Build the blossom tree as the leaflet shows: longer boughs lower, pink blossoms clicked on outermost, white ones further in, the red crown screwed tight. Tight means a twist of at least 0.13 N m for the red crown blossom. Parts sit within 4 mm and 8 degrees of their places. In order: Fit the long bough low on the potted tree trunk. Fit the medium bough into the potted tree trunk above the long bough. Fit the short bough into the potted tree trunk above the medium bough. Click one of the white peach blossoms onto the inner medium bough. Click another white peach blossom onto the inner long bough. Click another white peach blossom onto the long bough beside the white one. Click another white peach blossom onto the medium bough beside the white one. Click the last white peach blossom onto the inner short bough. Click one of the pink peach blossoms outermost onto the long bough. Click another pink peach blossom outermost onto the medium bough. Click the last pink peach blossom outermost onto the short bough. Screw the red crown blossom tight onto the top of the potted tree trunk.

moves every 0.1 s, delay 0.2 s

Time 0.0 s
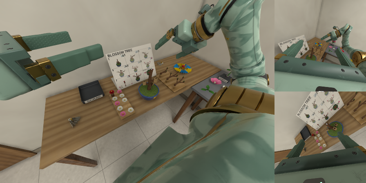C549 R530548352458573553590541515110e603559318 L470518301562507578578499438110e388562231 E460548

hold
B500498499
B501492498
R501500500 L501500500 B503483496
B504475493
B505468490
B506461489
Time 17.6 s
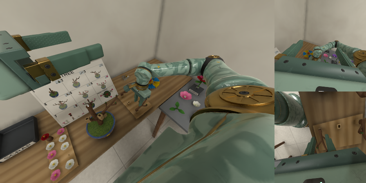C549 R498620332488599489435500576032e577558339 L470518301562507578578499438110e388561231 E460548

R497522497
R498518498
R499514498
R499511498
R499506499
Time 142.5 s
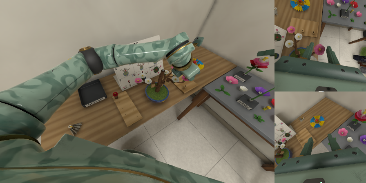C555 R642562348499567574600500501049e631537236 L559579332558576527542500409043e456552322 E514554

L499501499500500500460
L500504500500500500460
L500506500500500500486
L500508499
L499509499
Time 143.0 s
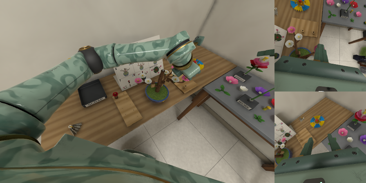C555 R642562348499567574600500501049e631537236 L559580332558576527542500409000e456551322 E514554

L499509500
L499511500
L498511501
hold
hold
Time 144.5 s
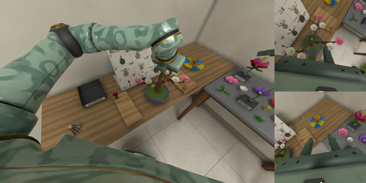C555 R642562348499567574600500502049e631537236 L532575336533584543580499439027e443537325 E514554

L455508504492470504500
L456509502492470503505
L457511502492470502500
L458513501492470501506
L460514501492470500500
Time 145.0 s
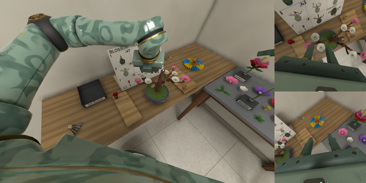C555 R642562348499567574600500502049e631537236 L510578338507591542599499485038e434531325 E514554

L461515501492470499504
L463517500492471498500
L464519500492471498500
L465521501493471497500
L467524500494471496500
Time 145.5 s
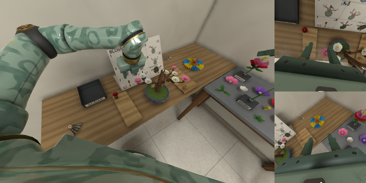C555 R642562348499567574600500502049e632537236 L486587339489596524589499545048e421537323 E514554

L469527500495471495500
L470531500495471494500
L473536501496471494500
L476541501497471494500
L482544500498473494500
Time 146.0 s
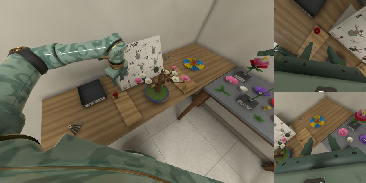C555 R642562348499567574600500502049e632537236 L469602339490599506552500585048e406549317 E514554

L487544500498476494500
L493536500499482495500
L497525499500489497500
L499512499501495499500
hold
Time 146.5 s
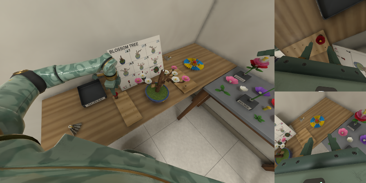C555 R642562348499567574600500502049e632537236 L462624340499600499511501599048e398565307 E514554

hold
L497507500
L494514500
L495517500500500499500
L498518500
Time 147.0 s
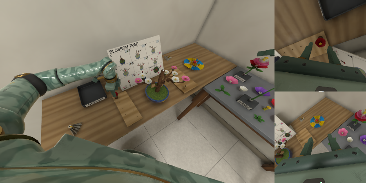C555 R642562348499567574600500502049e631537236 L461628340500600500509500600048e397568306 E514554

L499517500
L500513500
L500507499
hold
hold
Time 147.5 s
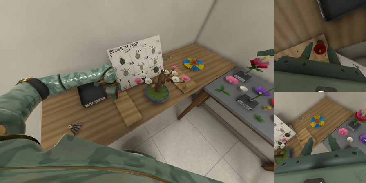C555 R642562348499567574600500502049e632537236 L460637340501600500509500600048e397572304 E514554

L500499500500500500481
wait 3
L500500500500500500494
hold
hold
L500489499
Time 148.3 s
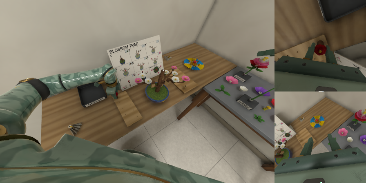C555 R642562348499567574600500502049e632537236 L460637340500600500509500600033e397572304 E514554

L500477500
L502465500500498500500
L506456500500496500500
L511450501499494500500
L517449502499493500500
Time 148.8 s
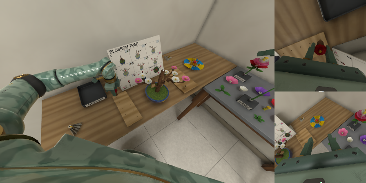C555 R642562348499567574600500502049e632537236 L461626340501600501507499600033e396568305 E514554

L523451503500493500500
L528454503500493500500
L533457504499492500500
L537460504500491500500e535475521
L541464504500491500500e538474519
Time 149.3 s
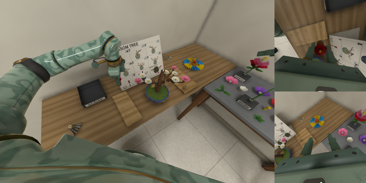C555 R642562348499567574600500501049e632537236 L472599341501600500493500600033e404557314 E514554

L543467505500491500500e540473516
L545471505500492500500e544474513
L546474505501492500500e546480509
L548476505501491499500
L550479506501492499500
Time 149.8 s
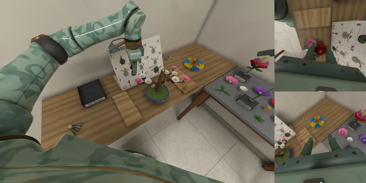C555 R642562348499567574600500501049e632537236 L495581344499600499477501597033e425543324 E514554

L551482506500493499500
L551485505501493500500
L550488504501493500500e554482487
L546492504501494499500e552485484
L535498503501496499500
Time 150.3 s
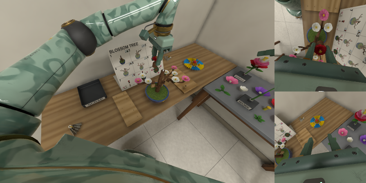C555 R642562348499567574600500501049e631537236 L523571347499600499463500593033e454534323 E514554

L522504501501498499500
L510504500
hold
L500500500
hold
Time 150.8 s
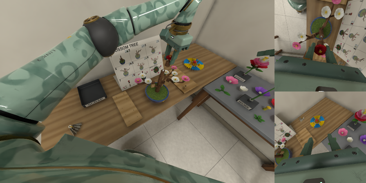C555 R642562348499567574600500501049e631537236 L537571348500600500458500591033e472530317 E514554

hold
L492501496
L486503494
L488506496
L494507497
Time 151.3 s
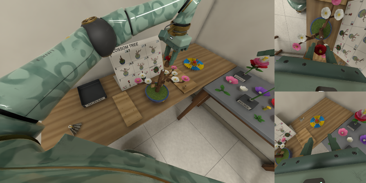C555 R642562348499567574600500502049e631537236 L535572347500600500458500591033e470531318 E514554

L498505498
hold
hold
hold
L501502500
L501504500
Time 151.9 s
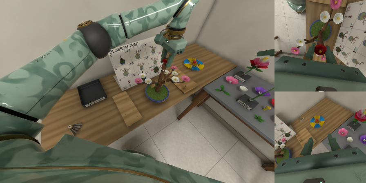C555 R642562348499567574600500502049e632537236 L532574346500600500458500591033e466533320 E514554

L500505499
L499505499
hold
hold
hold
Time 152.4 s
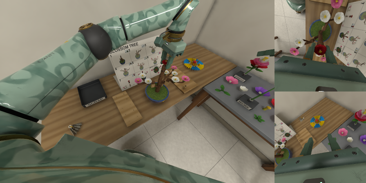C555 R642562348499567574600500502049e632537236 L533577346500600500458500591033e466535320 E514554

L500501500
L500503500500502500500
L500503499500515500500
L499501499500531500500
L500500499500543500500
L500499499500550500500
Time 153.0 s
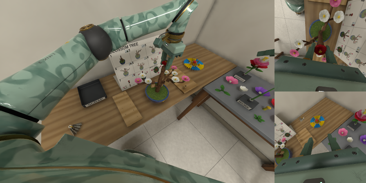C555 R642562348499567574600500501049e631537236 L533578346500600500466500594033e466535320 E514554

L500499499500552500500
L500499499500553500500
L500499499500553500500
L500499500500553500500
L500499500500553499500
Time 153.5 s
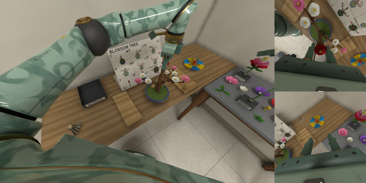C555 R642562348499567574600500501049e632537236 L533578346500600500554500584033e465531320 E514554

L500499500500551499500
L500499500501538500500
L500499500501525500500
L500499500500519499500
L500499500500518499500
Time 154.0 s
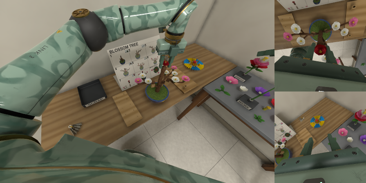C555 R642562348499567574600500502049e632537236 L532578346500600500600500509033e465527320 E514554

L500499500500517500500
L500499499500497500500
hold
hold
hold
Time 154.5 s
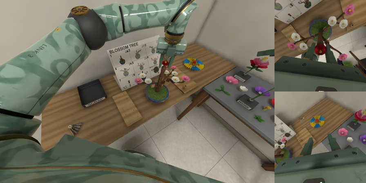C555 R642562348499567574600500501049e632537236 L532578346500600500599500486033e465527320 E514554

hold
L500499500500505500500
L500499500500511500500
L500499500500513500500
L500499500500512500500
L500499499500508500500
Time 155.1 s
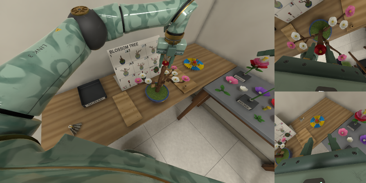C555 R642562348499567574600500501049e632537236 L532578346500600500598500482033e465526319 E514554

hold
hold
L500499500500505500500
L500499500500511500500
L500499499500513500500
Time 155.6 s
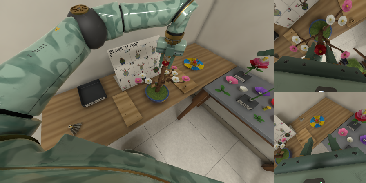C555 R642562348499567574600500502049e632537236 L532578346499600500596500471033e465526319 E514554

L500499499500512500500
L500499499500508500500
hold
hold
L500499499500505500500
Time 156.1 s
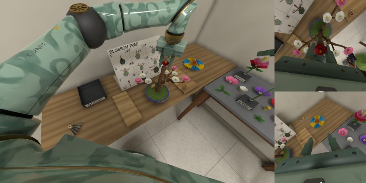C555 R642562348499567574600500502049e632537236 L532578346499600500588500453033e465525319 E514554

L500499499500511500500
L500499499500513500500
L500499499500512500500
L500499499500508500500
hold
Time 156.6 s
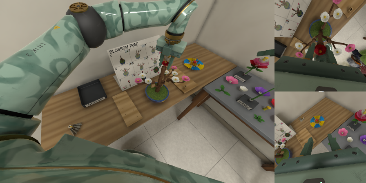C555 R642562348499567574600500502049e632537236 L532578346499600500582500443033e465525319 E514554

hold
L500499499500509499500
L500499499500516499500
L500499499500512500500
hold
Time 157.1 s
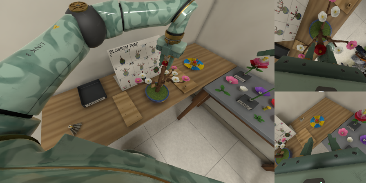C555 R642562348499567574600500502049e632537236 L532578346500600500573500432033e465525319 E514554

hold
L500499499500509500500
L500499499500517500500
L500499499500513500500
hold
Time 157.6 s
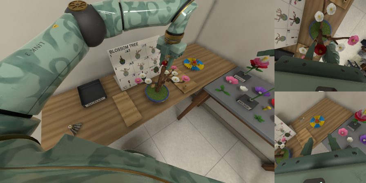C555 R642562348499567574600500502049e632537236 L532578346500600500562500421033e465524319 E514554

hold
L500499499500514500500
L500499499499530500500
L500499499499541500500
L501499499500546499500
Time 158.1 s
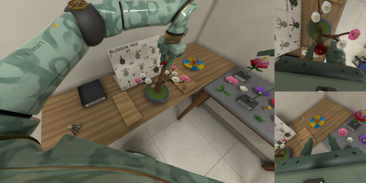C555 R642562348499567574600500502049e632537236 L532578346499600500545500411033e465524319 E514554

L501499499500549499500
L500499499499550500500
L501499499499549500500
L501499499500549500500
L501499499500550500500
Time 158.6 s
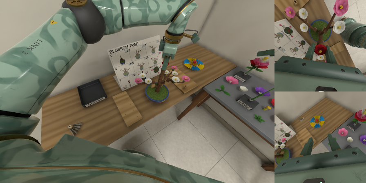C555 R642562348499567574600500501049e632537236 L532578346500600500462500408033e465521318 E514554

L501499499499550500500
L501499499499550500500
L501499499500550500500
L501499499500550500500
L501499499500546500500e500502500
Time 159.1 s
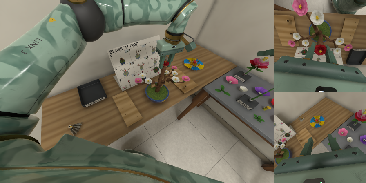C555 R642562348499567574600500501049e632537236 L532578346500600500403500476033e466520318 E514554

L500499499500529500500
hold
hold
hold
L500499499500500500513
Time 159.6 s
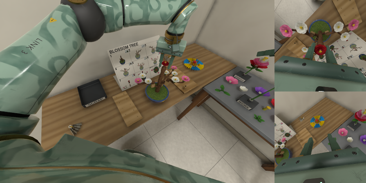C555 R642562348499567574600500502049e632537236 L532579346499600500408500538033e466520318 E514554

hold
hold
hold
L500499500500492500500
L500499500500477500500
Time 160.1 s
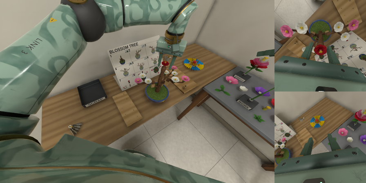C555 R642562348499567574600500502049e631537236 L532579346499600500408500538046e466520318 E514554

L500500499500463500500
L499500499500454500500
L499499499500449500500
L499499499500448500500
L500500499500448500500
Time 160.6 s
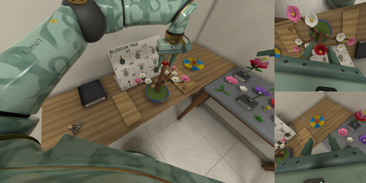C555 R642562348499567574600500502049e631537236 L532578346500600500402500480046e466521318 E514554

L500500500500447500500
L500499500500447500500
L499499499501448500500
L499499499501448500500
L500499500500448500500
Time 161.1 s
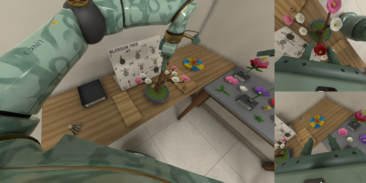C555 R642562348499567574600500502049e631537236 L532578346500600499463499407046e466522318 E514554

L500500500500448500500e501508502
L499500499500448501500
L499500499500447500500
L500499500500448500500
L500499499500448500500
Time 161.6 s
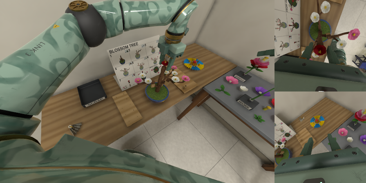C555 R642562348499567574600500502049e631537236 L532578346500600500557500418046e465524319 E514554

L500500499500448500500
L499500500500448500500
L499499500500448501500
L499499499500447501500
L500500499500448500500
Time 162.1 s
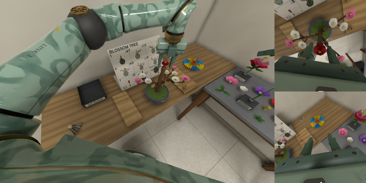C555 R642562348499567574600500501049e632537236 L532578346500600500600500502046e465526319 E514554

L500500499500448500500
L499499500500448501500e501509500
L499499499500448501500
L500500499500448500500
L500500499501448500500
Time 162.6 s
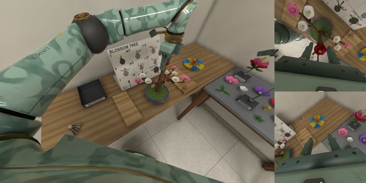C555 R642562348499567574600500502049e631537236 L532578346500600499553501585046e465530320 E514554

L499500500500448501500
L500499500500447500500
L500500499500448500500
L499500499500460500500
L500499499500480500500
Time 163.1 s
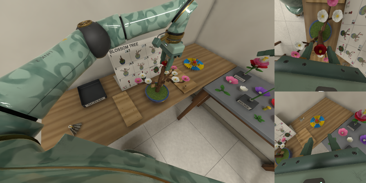C555 R642562348499567574600500501049e631537236 L532578346500600500459500591046e465533320 E514554

hold
L500500499
hold
L499500500500501500483
L499499500500502500500
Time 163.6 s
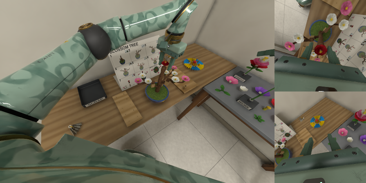C555 R642562348499567574600500502049e631537236 L532578346500600500435500576046e466535320 E514554

L500499499500503500500
L500499499500505500500
L500499499500511500493
L500499499500520500504
L500499499500531500500
